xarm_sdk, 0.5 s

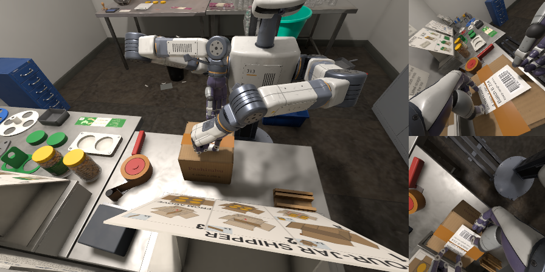R 411 -191 181, 87 1 -50, -50 -7 -86, 14, tips 15 33 124, 21 62 125, 4 61 125, -13 62 121, -27 64 110. L 542 -184 164, 0 0 -100, -4 100 0, 21, tips 14 -21 124, 15 -72 125, 7 -43 74, -10 -40 66, -21 -39 59. Base. Camera 883 -111 635, -63 -14 -76, -16 99 -5
right.set_servo_cartesian([410.7, -191.0, 181.2, -120.0, -3.0, -87.8])
right.set_gripper_position(123)
right.move_thumb(15.2, 32.5, 124.2)
right.move_index(20.8, 61.6, 125.2)
right.move_middle(4.2, 61.3, 125.4)
right.move_ring(-12.6, 62.2, 121.2)
right.move_little(-27.2, 63.6, 109.5)
left.set_servo_cartesian([541.7, -184.2, 164.2, -179.9, -0.1, -177.6])
left.set_gripper_position(187)
left.move_thumb(14.4, -21.3, 124.4)
left.move_index(15.3, -71.8, 125.4)
left.move_middle(6.6, -43.0, 74.1)
left.move_ring(-9.7, -39.9, 66.3)
left.move_little(-21.3, -39.4, 59.1)
base.move(0.0, 0.0, 0.0)

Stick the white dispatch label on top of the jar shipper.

right.set_servo_cartesian([413.8, -192.2, 180.0, -120.1, -3.0, -87.8])
right.move_thumb(15.2, 32.9, 124.2)
right.move_index(20.6, 61.5, 125.2)
right.move_middle(3.7, 60.8, 124.7)
right.move_little(-27.3, 63.6, 109.5)
left.set_servo_cartesian([544.4, -183.3, 156.8, -179.9, 0.0, -177.9])
left.set_gripper_position(203)
left.move_thumb(12.1, -20.3, 123.9)
left.move_index(14.4, -73.5, 125.3)
left.move_middle(6.6, -43.0, 74.2)
left.move_ring(-9.7, -39.9, 66.5)
left.move_little(-20.9, -39.3, 59.2)
base.move(0.0, 0.1, 0.0)
